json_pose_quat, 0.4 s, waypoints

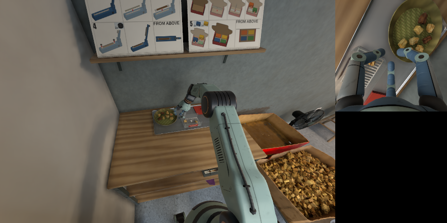R 663 -1 87, 5 34 -94, 99 10 9, 32, tips 0 -24 147, 20 12 146, -21 12 147. Base. Camera 50 196 747, 71 -12 -70, -17 -99 0
{"arm": {"position": [0.663, -0.001, 0.087], "rotation": [0.097, -0.656, -0.734, -0.147], "gripper": 0.032, "thumb": [0.000, -0.024, 0.147], "index": [0.020, 0.012, 0.146], "middle": [-0.021, 0.012, 0.147]}, "base": [0.000, 0.000, 0.000]}

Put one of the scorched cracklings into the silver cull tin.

{"arm": {"position": [0.687, 0.082, 0.076], "rotation": [0.029, -0.488, -0.867, -0.098], "index": [0.021, 0.012, 0.147], "middle": [-0.020, 0.012, 0.146]}}
